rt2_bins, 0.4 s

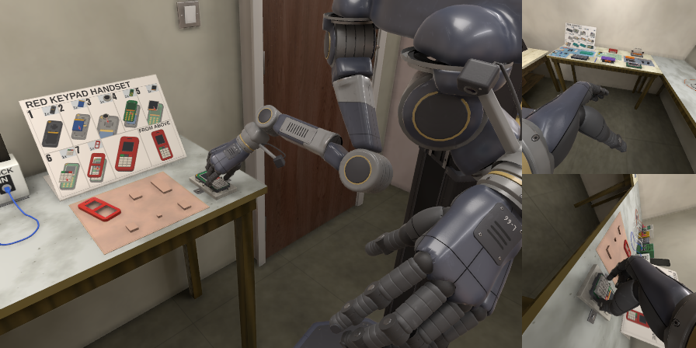R 410 -271 856, 33 -44 -84, 81 58 1, 26, tips 15 18 125, 15 75 125, 6 44 74, -10 40 66, -21 39 59. L 249 421 1136, 61 -33 -72, -52 -85 -5, 96, tips 15 12 123, 21 -106 124, 4 -106 125, -13 -107 122, -28 -104 102. Base. Camera 366 669 1401, -7 -87 -49, -100 9 -1

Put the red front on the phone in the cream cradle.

0 142 131 141 128 128 130 148 128 121 128 128 136 128 128 128 128 128 128 128 128 128 128 128 128 128 128 128 128 0 128 128 128 128 128 128 128 128 128 128 128 128 128 128 128 128 128 128
